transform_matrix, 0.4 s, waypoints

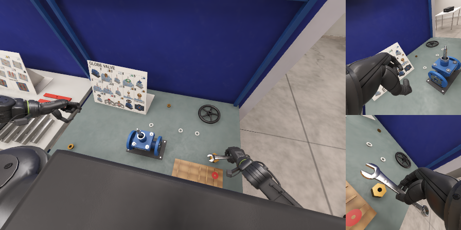R 325 -226 132, 3 1 -100, 98 20 3, 13, tips 13 24 105, 20 49 106, 5 50 104, -8 36 47, -18 35 43. L 300 482 319, 0 -40 -92, -93 33 -14, 15, tips 14 -20 90, 14 -59 92, 6 -36 62, -8 -34 55, -18 -33 50. Base. Head 13 59. Camera 117 16 796, 50 11 -86, 22 -98 0
right matrix: -0.197 0.980 0.028 0.325 0.980 0.197 0.010 -0.226 0.004 0.029 -1.000 0.132; gripper: 0.013; thumb: 0.013 0.024 0.105; index: 0.020 0.049 0.106; middle: 0.005 0.050 0.104; ring: -0.008 0.036 0.047; little: -0.018 0.035 0.043
left matrix: -0.356 -0.935 0.002 0.300 -0.858 0.326 -0.397 0.482 0.371 -0.143 -0.918 0.319; gripper: 0.015; thumb: 0.014 -0.020 0.090; index: 0.014 -0.059 0.092; middle: 0.006 -0.036 0.062; ring: -0.008 -0.034 0.055; little: -0.018 -0.033 0.050
base: 0.000 0.000 0.000
head: 0.218 1.032

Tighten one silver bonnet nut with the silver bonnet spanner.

right matrix: -0.200 0.979 0.027 0.313 0.980 0.200 0.005 -0.310 -0.001 0.027 -1.000 0.142; gripper: 0.000; thumb: 0.016 0.045 0.098; index: 0.018 0.034 0.100; middle: 0.005 0.042 0.100; ring: -0.008 0.035 0.047; little: -0.018 0.034 0.043
left matrix: -0.356 -0.934 0.003 0.300 -0.859 0.326 -0.396 0.481 0.369 -0.143 -0.918 0.320; thumb: 0.014 -0.019 0.091; index: 0.014 -0.060 0.092; middle: 0.006 -0.037 0.062; little: -0.018 -0.033 0.049
base: 0.000 -0.001 0.000
